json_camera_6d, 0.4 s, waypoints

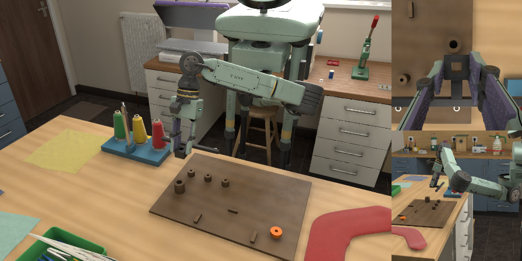R -41 48 929, -11 96 24, -90 -20 38, 31. Base. Camera 1576, -3 -85 -53
{"arm": {"position": [-0.041, 0.048, 0.929], "rotation": [-0.416, 0.170, -0.893, -0.902, -0.200, 0.382], "gripper": 0.031}, "base": [0.000, 0.000, 0.000]}

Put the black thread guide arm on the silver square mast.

{"arm": {"position": [-0.129, -0.062, 0.973], "rotation": [-0.417, 0.171, -0.893, -0.902, -0.202, 0.382], "gripper": 0.000}, "base": [0.000, 0.000, 0.000]}
